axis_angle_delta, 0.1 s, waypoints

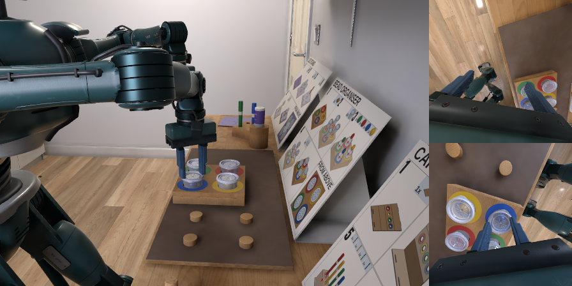R 384 102 877, 1 0 -100, -87 -50 -1, 41. L 311 326 977, 0 -1 -100, 87 -49 0, 110. Base. Camera 499 -728 1240, -7 94 -33, 100 7 0

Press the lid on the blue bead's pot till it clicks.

right position: 0.0 0.0 -1.4; rotation: -0.12 0.43 0.89 0.5
left position: 0.0 0.0 0.0; rotation: 0.02 0.19 0.98 0.6
base: 0.0 0.0 0.0
